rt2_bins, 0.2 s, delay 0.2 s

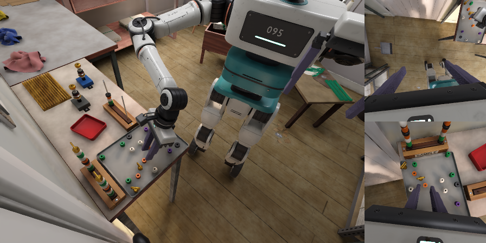R 570 -215 66, 31 -21 -93, -56 -83 0, 31. L 380 159 393, 0 0 -100, 0 -100 0, 128. Base. Camera 802 10 667, -56 -25 -79, -49 87 8

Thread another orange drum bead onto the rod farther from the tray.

0 132 125 115 128 128 128 193 128 128 128 128 128 128 0 128 128 128
